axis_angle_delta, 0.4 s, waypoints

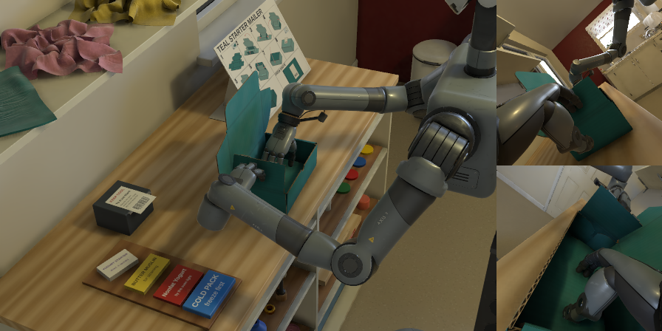R 552 -56 18, 2 1 -100, 13 99 1, 68, tips 17 3 123, 27 86 124, 6 88 124, -16 89 121. L 538 149 99, 4 -62 -78, -7 78 -62, 59, tips 17 -9 124, 27 -84 125, 6 -86 125, -16 -84 121. Base. Camera -134 1408 1248, 38 -70 -60, -89 -45 -5

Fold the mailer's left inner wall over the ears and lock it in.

right position: 0.0 -0.2 -1.5; rotation: 0.92 0.34 0.21 0.9; gripper: 6.5; thumb: -0.1 0.4 0.0; index: 0.0 0.1 0.0; middle: 0.0 0.0 0.0; ring: 0.0 0.0 0.0
left position: 1.0 -4.7 -1.1; rotation: 0.44 -0.72 -0.53 0.2; gripper: 6.1; thumb: 0.0 0.0 0.0; index: 0.0 -0.2 0.0; middle: 0.0 0.1 0.0; ring: 0.0 0.0 0.0
base: 0.0 0.0 0.0
